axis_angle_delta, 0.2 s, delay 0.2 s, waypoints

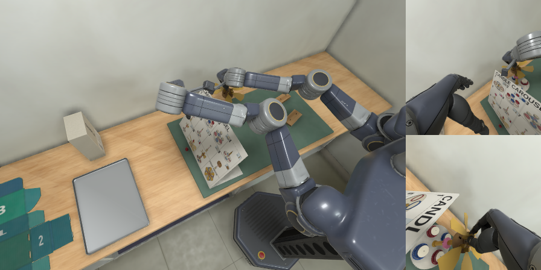R 692 -9 243, 0 -34 -94, 98 -19 7, 0, tips 15 39 124, 16 54 126, 7 45 63, -10 43 56, -22 42 51. L 602 291 418, 2 -23 -97, -93 35 -10, 96, tips 15 12 123, 21 -106 124, 4 -106 125, -13 -107 122, -28 -104 102. Base. Camera 198 537 981, 39 -33 -86, -60 -80 4

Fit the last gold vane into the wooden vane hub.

right position: -0.1 -0.2 -0.1; rotation: -0.09 0.41 0.91 0.6; gripper: 0.0; thumb: 0.1 0.9 -0.3; index: 0.2 -0.8 -0.3; middle: 0.0 -0.1 0.1; ring: 0.1 0.0 0.0; little: 0.0 0.0 0.0
left position: 0.0 0.0 0.0; rotation: 0.16 0.91 0.39 0.3
base: 0.0 0.0 0.0
